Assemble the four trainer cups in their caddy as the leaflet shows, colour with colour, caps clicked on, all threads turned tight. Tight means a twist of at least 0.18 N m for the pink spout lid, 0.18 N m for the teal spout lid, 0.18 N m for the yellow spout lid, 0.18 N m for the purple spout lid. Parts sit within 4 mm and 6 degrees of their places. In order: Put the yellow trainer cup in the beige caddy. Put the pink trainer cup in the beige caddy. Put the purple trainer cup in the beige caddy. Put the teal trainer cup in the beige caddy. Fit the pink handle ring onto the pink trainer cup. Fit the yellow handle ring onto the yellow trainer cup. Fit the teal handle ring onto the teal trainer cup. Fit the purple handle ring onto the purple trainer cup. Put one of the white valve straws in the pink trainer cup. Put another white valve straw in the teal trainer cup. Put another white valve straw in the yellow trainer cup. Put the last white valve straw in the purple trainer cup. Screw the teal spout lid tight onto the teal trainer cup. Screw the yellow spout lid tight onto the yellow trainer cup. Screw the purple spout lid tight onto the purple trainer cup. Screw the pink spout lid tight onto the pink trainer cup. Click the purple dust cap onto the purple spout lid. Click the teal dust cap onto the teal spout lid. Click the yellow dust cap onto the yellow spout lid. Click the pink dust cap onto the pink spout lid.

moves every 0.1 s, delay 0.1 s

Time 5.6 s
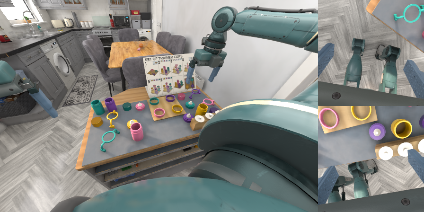C541 R548560358491599505596508528110e606513303 L423547287500600501579499562110e387506223 E462541

R502523498496498502500e506528505
R498523498497497502500e503528507
R495522498497496501500e501528509
R492519498498494501500e498525511
R489517499498493500500e496520512
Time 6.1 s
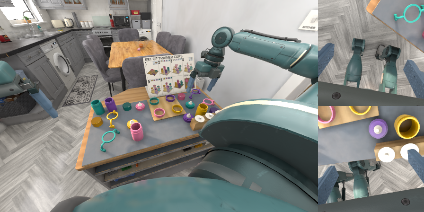C541 R548571357486599498594514531110e609527306 L423547287500600501579500562110e387506223 E462541

R487515499499493500500e494517513
R486514499499493499500e493515514
R486511500500493498500e492512515
R486509501501492498500e492509514
R486507501501492498500e492507513
